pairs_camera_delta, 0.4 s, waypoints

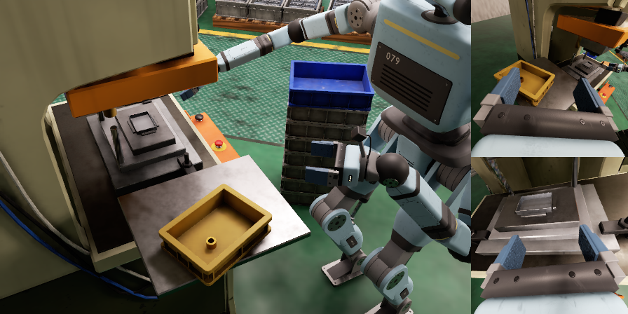R -239 -276 1859, -79 59 -15, -53 -54 65, 94. L 182 10 1047, -96 -11 24, 26 -58 77, 94. Camera 1940, 0 -76 -65

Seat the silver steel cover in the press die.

R: position x=+19 y=-15 z=+19 rotation rx=-0.9 ry=-4.9 rz=-2.5 grip=-1 | L: position x=-1 y=+0 z=+0 rotation rx=+0.0 ry=+0.0 rz=-0.1
